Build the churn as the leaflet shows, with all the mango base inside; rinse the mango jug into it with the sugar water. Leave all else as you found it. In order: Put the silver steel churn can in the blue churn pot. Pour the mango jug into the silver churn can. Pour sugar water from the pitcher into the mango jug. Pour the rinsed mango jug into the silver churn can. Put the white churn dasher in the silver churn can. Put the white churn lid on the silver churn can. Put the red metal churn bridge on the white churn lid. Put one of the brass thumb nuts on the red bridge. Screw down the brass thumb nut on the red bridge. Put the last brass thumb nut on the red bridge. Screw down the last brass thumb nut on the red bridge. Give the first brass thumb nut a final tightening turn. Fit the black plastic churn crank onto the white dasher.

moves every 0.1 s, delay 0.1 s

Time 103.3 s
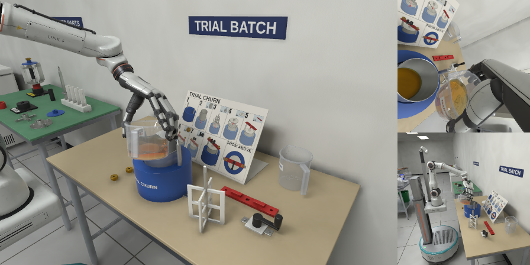C526 R458596438495591458599499485134t523490674i530649675m507640679r482642673l461640650e349504407

hold
Rt495515502i499481504
hold
hold
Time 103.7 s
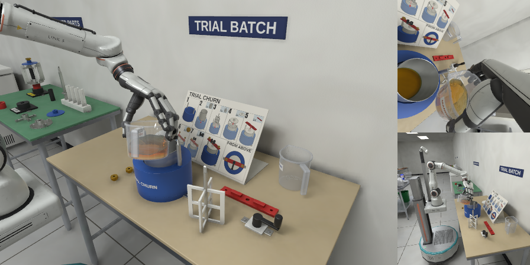C526 R458596438495591458599499485133t522490674i531648675m507640679r482642673l461640650e349504407

hold
hold
hold
hold
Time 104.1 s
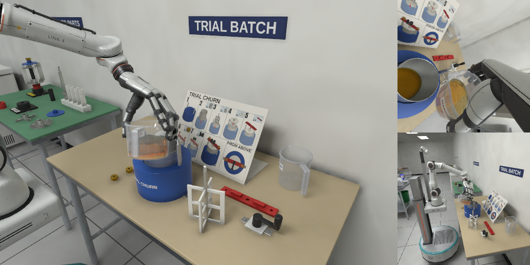C526 R458596438495591458599499485133t522490674i531647675m507641679r482642673l461640650e349504407

hold
hold
hold
hold
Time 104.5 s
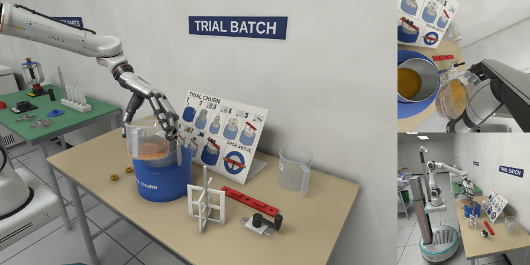C526 R458596438495591458599499485133t522490674i531648675m507641679r482642673l461640650e349504407

hold
Rt497515502m500484500
hold
hold
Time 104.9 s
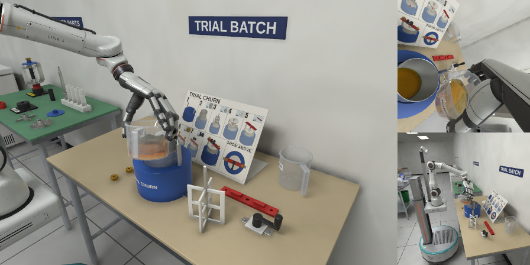C526 R458596438495591458599499485133t522490674i531648675m507641679r482642673l461640650e349504407

hold
hold
hold
hold
